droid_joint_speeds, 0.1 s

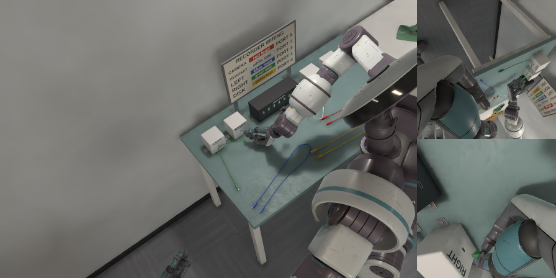R joints 73 55 -108 110 6 -46 -91, 649 -251 63, 97 16 -19, -19 -4 -98, 0, tips 24 46 153, 24 71 155, 9 56 79. L joints 34 66 -46 71 152 -86 63, 538 433 215, -4 -91 41, -3 41 91, 11, tips 21 -36 153, 23 -80 155, 9 -54 93. Torso joints 552. Base. Camera -31 666 1560, 45 -43 -79, -83 -52 -19

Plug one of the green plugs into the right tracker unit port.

[0.12, -0.08, -0.03, -0.10, 0.46, -0.01, -0.08, 1.00, 0.000, 0.000, 0.000, 0.000, 0.000, 0.000, 0.000, 0.000, 0.000, 0.00, -0.01, 0.00, -0.01, 0.00, -0.01, 0.00, 0.91, 0.000, 0.000, 0.000, 0.000, 0.000, 0.000, 0.000, 0.000, 0.000, 0.000, 0.000, 0.000, 0.00]
